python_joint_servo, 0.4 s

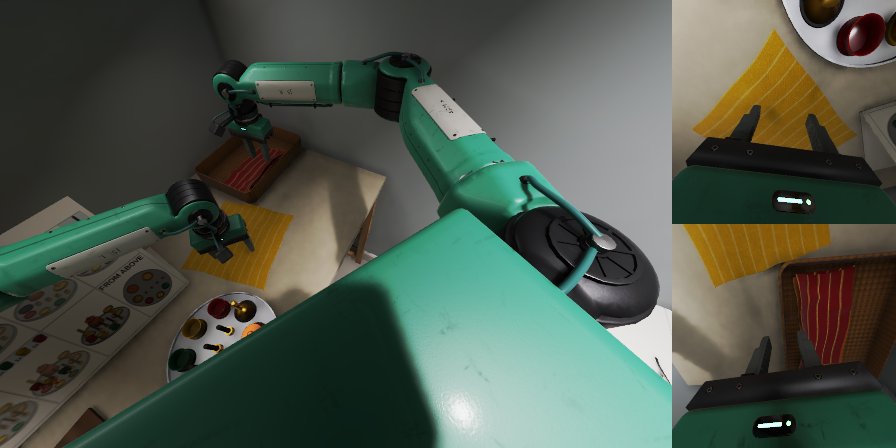R joints 88 24 -93 74 -91 86 -78, 703 -128 894, 0 0 -100, 79 61 0, 39. L joints 78 28 -95 113 -104 84 -102, 474 50 819, 0 -1 -100, 15 99 -1, 68. Torso joints 582. Base. Head -32 57. Camera 116 -37 1359, 46 -29 -84, -53 -85 0
right.servo_j([1.539, 0.422, -1.615, 1.285, -1.586, 1.505, -1.360])
right.gripper.move(0.039)
left.servo_j([1.368, 0.483, -1.651, 1.970, -1.810, 1.474, -1.786])
left.gripper.move(0.068)
torso.move(0.582)
base.move(0.000, 0.000, 0.000)
head.move(-0.555, 0.996)

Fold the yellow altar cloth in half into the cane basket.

right.servo_j([1.531, 0.419, -1.620, 1.397, -1.600, 1.499, -1.280])
right.gripper.move(0.045)
left.servo_j([1.380, 0.532, -1.673, 1.989, -1.810, 1.457, -2.025])
left.gripper.move(0.062)
